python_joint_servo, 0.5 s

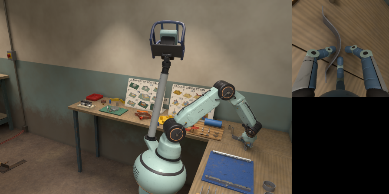R joints 8 34 99 70 39 -29, 580 56 886, 38 52 -76, 81 -59 0, 28, tips 0 -22 147, 19 11 147, -20 11 147. Torso joints 239. Base. Camera -530 -1072 1685, 27 91 -32, 96 -27 3
arm.servo_j([0.145, 0.589, 1.735, 1.216, 0.679, -0.510])
arm.gripper.move(0.028)
arm.move_thumb(0.000, -0.022, 0.147)
arm.move_index(0.019, 0.011, 0.147)
arm.move_middle(-0.020, 0.011, 0.147)
torso.move(0.239)
base.move(0.000, 0.000, 0.000)

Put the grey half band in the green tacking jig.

arm.servo_j([0.142, 0.609, 1.733, 1.239, 0.669, -0.536])
arm.gripper.move(0.021)
arm.move_thumb(0.000, -0.017, 0.147)
arm.move_index(0.014, 0.008, 0.147)
arm.move_middle(-0.014, 0.008, 0.147)
